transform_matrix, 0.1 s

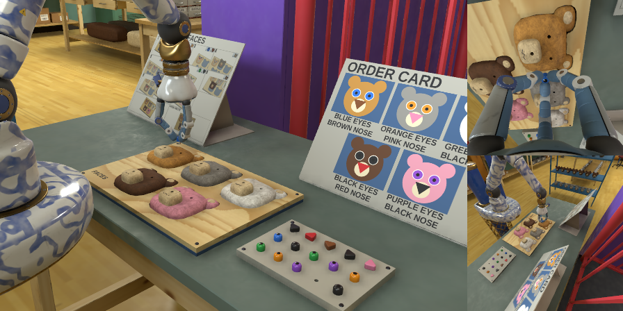R 505 79 89, 0 -1 -100, 80 -60 0, 9, tips 0 -12 146, 11 6 146, -11 6 146. Base. Camera -158 -793 488, 64 66 -38, 72 -69 0
matrix: 0.603 0.798 -0.001 0.505 0.798 -0.603 -0.007 0.079 -0.006 0.004 -1.000 0.089; gripper: 0.009; thumb: 0.000 -0.012 0.146; index: 0.011 0.006 0.146; middle: -0.011 0.006 0.146
base: 0.000 0.000 0.000

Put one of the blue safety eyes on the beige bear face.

matrix: 0.602 0.798 0.004 0.515 0.798 -0.602 -0.001 0.119 0.001 0.004 -1.000 0.081; gripper: 0.000; thumb: 0.000 0.002 0.138; index: -0.006 -0.003 0.135; middle: 0.006 -0.004 0.134
